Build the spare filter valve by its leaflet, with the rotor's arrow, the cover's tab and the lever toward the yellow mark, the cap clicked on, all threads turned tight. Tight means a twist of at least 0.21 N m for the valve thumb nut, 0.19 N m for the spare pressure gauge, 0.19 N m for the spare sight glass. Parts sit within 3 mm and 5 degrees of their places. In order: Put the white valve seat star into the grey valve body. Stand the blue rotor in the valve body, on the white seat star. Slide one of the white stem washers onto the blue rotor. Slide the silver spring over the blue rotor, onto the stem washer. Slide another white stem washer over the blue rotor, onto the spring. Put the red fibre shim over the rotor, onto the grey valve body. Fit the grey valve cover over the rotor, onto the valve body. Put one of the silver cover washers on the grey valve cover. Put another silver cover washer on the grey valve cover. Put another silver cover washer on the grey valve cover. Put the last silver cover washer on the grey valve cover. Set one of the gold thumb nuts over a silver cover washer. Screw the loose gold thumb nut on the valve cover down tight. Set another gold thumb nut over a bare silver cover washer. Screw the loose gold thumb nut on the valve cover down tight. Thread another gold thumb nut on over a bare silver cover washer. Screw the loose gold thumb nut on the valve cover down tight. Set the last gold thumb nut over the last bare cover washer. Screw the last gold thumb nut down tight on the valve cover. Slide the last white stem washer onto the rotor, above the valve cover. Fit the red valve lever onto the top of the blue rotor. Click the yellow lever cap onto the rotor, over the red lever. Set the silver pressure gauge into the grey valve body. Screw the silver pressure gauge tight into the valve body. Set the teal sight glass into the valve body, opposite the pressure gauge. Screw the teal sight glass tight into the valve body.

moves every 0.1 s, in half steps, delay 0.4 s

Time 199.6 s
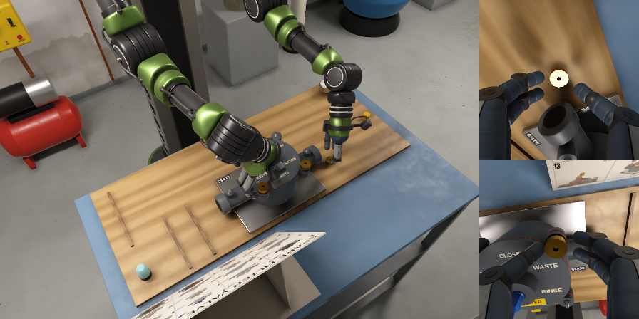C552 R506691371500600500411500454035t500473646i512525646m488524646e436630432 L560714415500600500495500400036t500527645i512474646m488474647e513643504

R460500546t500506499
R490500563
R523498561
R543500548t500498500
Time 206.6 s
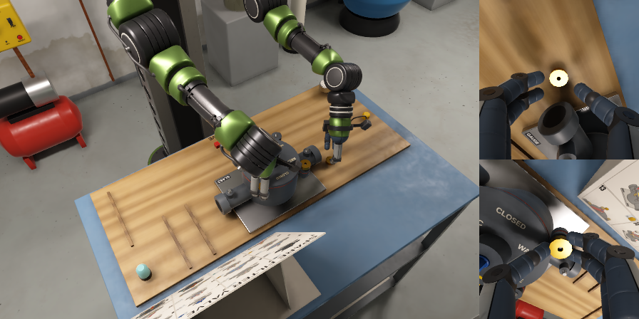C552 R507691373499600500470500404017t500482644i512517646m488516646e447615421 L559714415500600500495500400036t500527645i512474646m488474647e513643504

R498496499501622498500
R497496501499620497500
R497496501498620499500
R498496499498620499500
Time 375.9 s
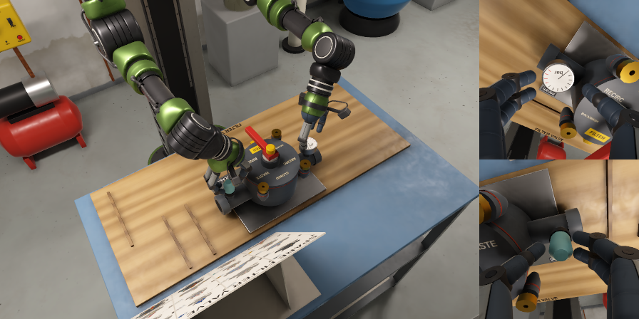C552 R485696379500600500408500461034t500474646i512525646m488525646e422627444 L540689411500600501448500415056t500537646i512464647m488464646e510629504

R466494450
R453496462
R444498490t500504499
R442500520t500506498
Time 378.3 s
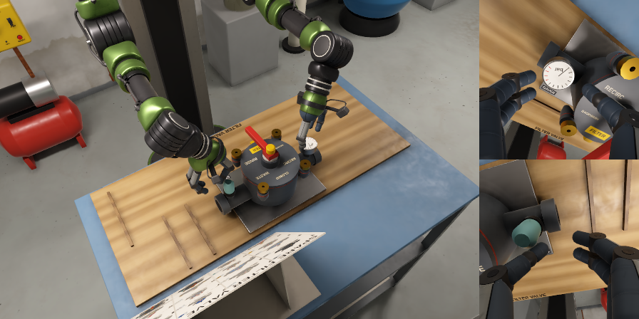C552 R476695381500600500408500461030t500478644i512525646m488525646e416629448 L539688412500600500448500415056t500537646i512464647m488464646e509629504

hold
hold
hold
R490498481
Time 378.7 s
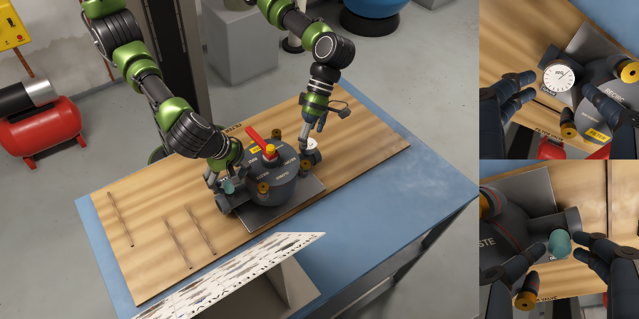C552 R485696379499600500408499461033t500475645i512525646m488525646e421627444 L540689411500600501448500415056t500537646i512464647m488464646e510629503

R480498458
R466498450
R455498462
R444498490
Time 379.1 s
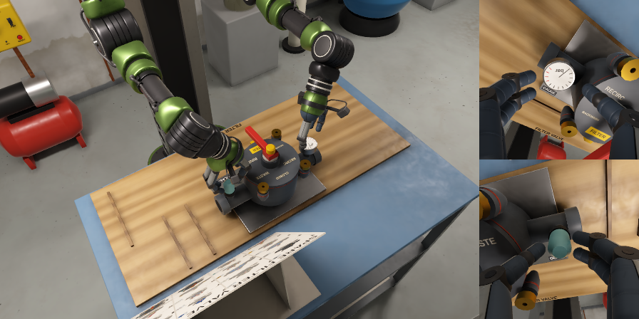C552 R485696379500600500408500461033t500474645i512525646m488525646e421627444 L540688412500600500448500415056t500537646i512464647m488464646e510629504

R442500520t500507499
R464500548t500507499
R491500565t500504500
R524500559t500499501
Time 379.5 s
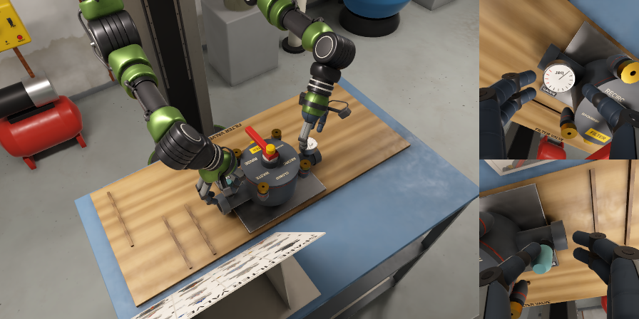C552 R480695371500600500408500461039t500469646i512525646m488525646e421625439 L540689411499600501448500415056t500537646i512464647m488464646e510629504

R543502543t500496501
R556502512t500494501
R554502483t500493501
R531498461t500495501
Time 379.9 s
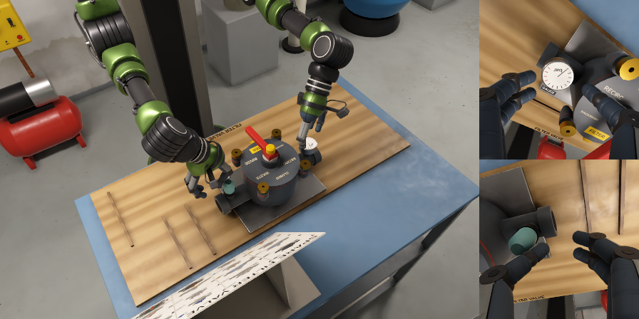C552 R474695378500600500408500461028t500480644i512525646m488525646e416629446 L539688412500600500448500415056t500537646i512464647m488464646e509630504

R500498451t500497501
R471498454t500499500
R455496467t500502500
R445498493t500505499
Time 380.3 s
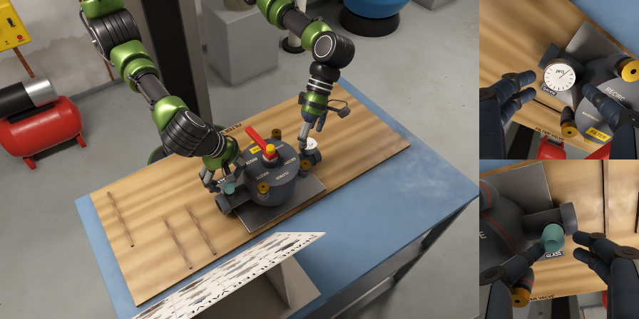C552 R483696380499600500408500460034t500474645i512525646m488525646e420628445 L540689412500600500448500415056t500537646i512464647m488464646e510629503

R444500521t500508499
R461502549t500508498
R488502568t500504499
R522500565
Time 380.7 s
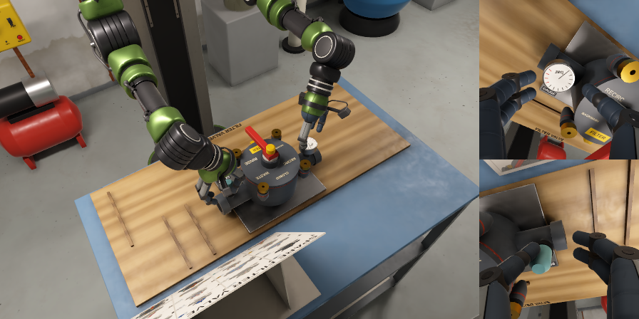C552 R480695371500600500408500461040t500467647i512525646m488525646e421625439 L540689411500600500448500415056t500537646i512464647m488464646e510629504

R547500549t500497501
R559500513t500496501
R558500484
R539500479
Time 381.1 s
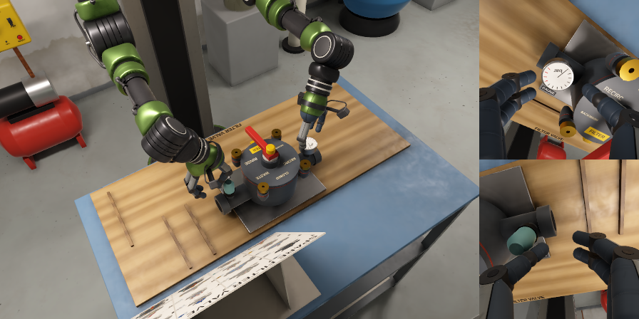C552 R474696378500600500408500461029t500479644i512525646m488525646e416629446 L539688411500600500448500415056t500537646i512464647m488464646e510629504

Rt500499500
Rt500499500
hold
R499498504
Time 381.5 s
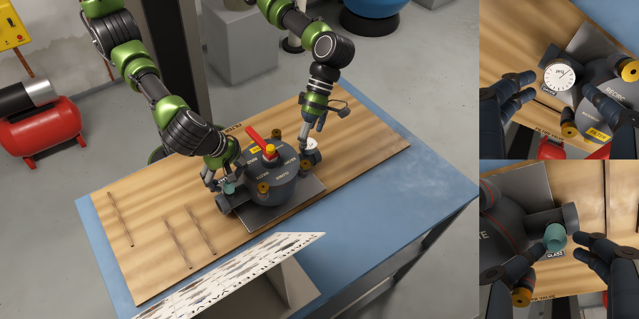C552 R484696380499600500408499461033t500475645i512525646m488525646e420628446 L540689412500600501448500415056t500537646i512464647m488464646e510629503

R499498497
R492498477
R480498460
R465498454
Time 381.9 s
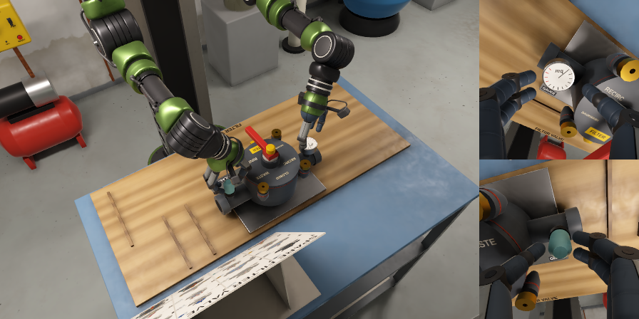C552 R485696379500600500408500461033t500474645i512525646m488525646e421627444 L540688412500600500448500415056t500537646i512464647m488464646e510629504

R454498464
R444498490
R442500520t500507499
R460502551t500508499
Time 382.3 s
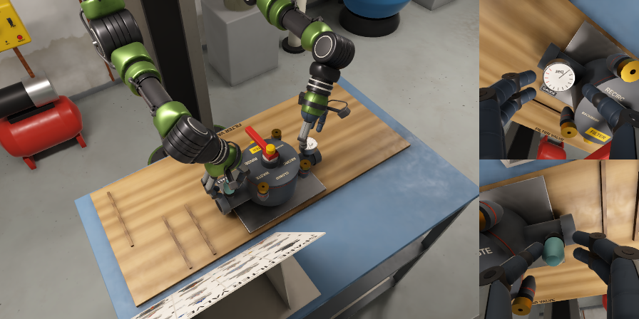C552 R483696375500600500408500461036t500471646i512525646m488525646e422626441 L540689411500600500448500415056t500537646i512464647m488464646e510629504

R487502570t500505499
R522500565
R546500546t500497501
R558502512t500497501
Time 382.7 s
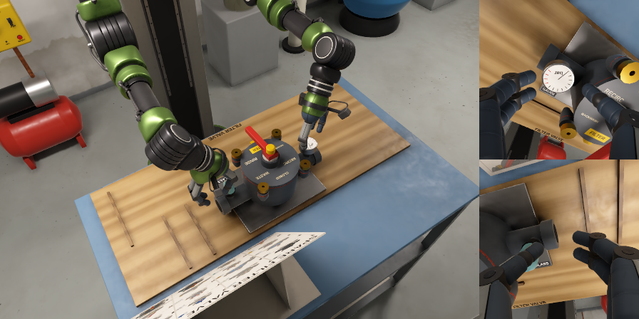C552 R475695372500600500408500462032t500476645i512525646m488525646e419626441 L540689411500600501448500415056t500537646i512464647m488464646e510629504

R559500483t500497501
R539500479
hold
R500498500t500499500
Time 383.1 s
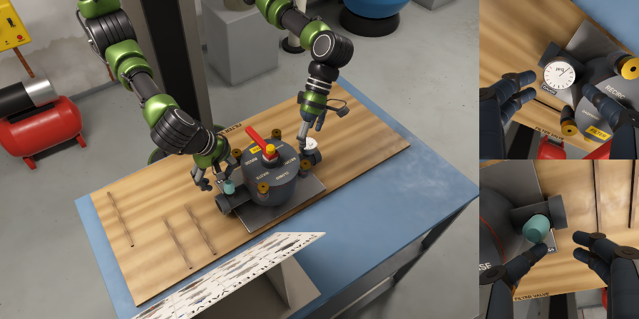C552 R479695382500600500408500461031t500477645i512525646m488525646e417629449 L540688412500600500448500415056t500537646i512464647m488464646e510629504

hold
hold
R499498502500466500500t500501500
R499500502500430500500t500504499i500498500m500498500
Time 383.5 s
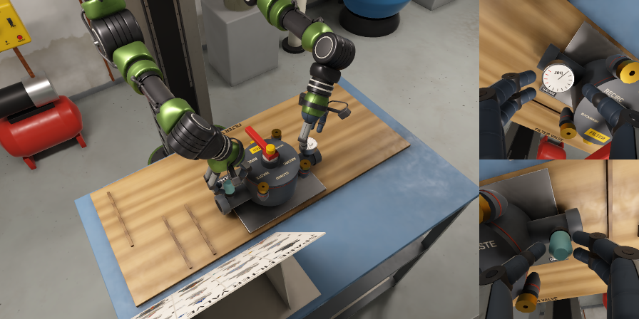C552 R485696379499600500408500461033t500475646i512525646m488525646e422627444 L540689411500600501448500415056t500537646i512464647m488464646e510629504

R500498500500408500500t500501500i500499501m500499501
R499498502500408500500t500504499i500498500m500498500
R499498504502438501500t500501500i500498500m500498500
R499498504502470501500t500505499i500496499m500496499
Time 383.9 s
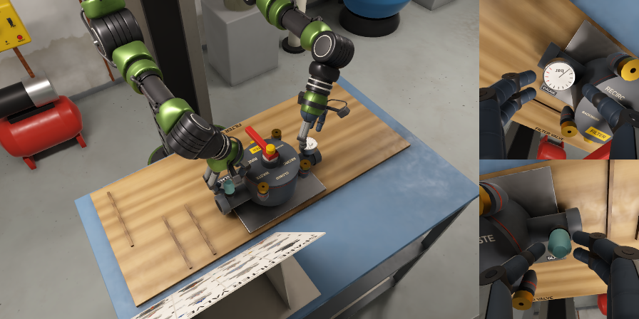C552 R485696379500600500413500450033t500474646i512525646m488525646e422626443 L540688412500600500448500415056t500537646i512464647m488464646e510629504

Rt500499500i500499500m500500501
R499498502500498500500t500504499i500497499m500497499
Rt500498501i500500501m500500501
Rt500502501i500497501m500496500
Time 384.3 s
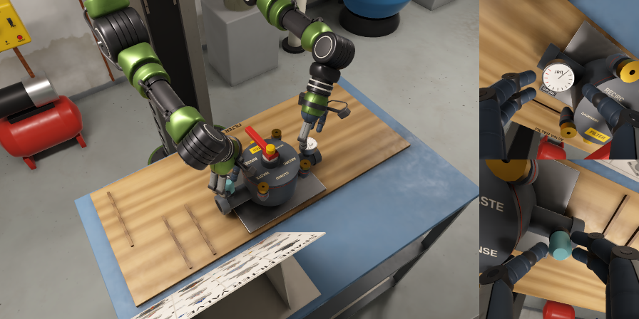C552 R485696379500600500447500415028t500478645i512523646m488523646e428621435 L540689411500600501448500415056t500537646i512464647m488464646e510629504

Rt500503501i500496501m500496501
Rt500505500i500495500m500495500
Rt500501499i500498499m500499499
R499498504t500510496i500491497m500492497
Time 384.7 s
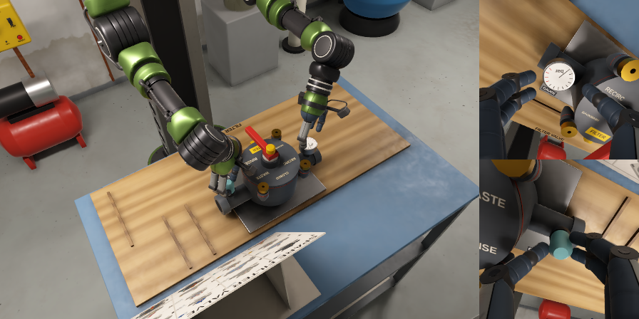C552 R485696379500600500448500414025t500479645i512521646m488521647e429620434 L540689412500600500448500415056t500537646i512464647m488464646e510629504

Rt500520490i500484493m500484493
R499498504500506500500t500527487i500478491m500479491
R499498502500534500500
R499496502500566500500t500524488
R499496502498588499500i500479491
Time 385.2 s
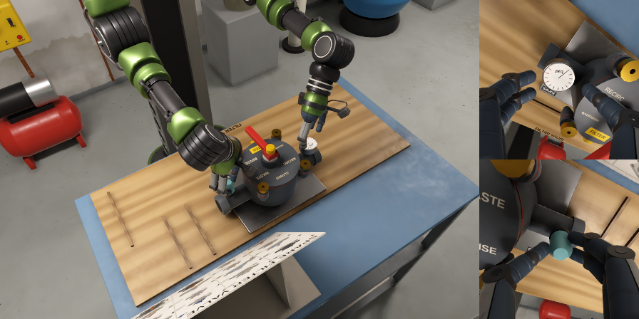C552 R485696379500600500448500415020t500481645i512518647m488518646e429620434 L540689411500600500448500415056t500537646i512464647m488464646e510629504

R499496502498596499500
R498496499499598497500
R498496499501592498500
R497496501501564498500
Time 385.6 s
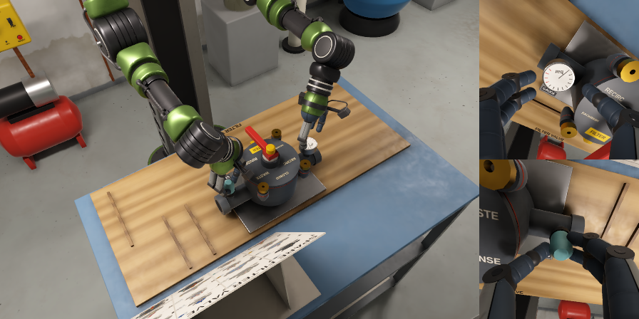C552 R485696379499600500428499430018t500483644i512517646m488517646e426622437 L540689411500600500448500415056t500537646i512464647m488464646e510629504

R498496506500534500500i500482492m500478491
hold
hold
hold
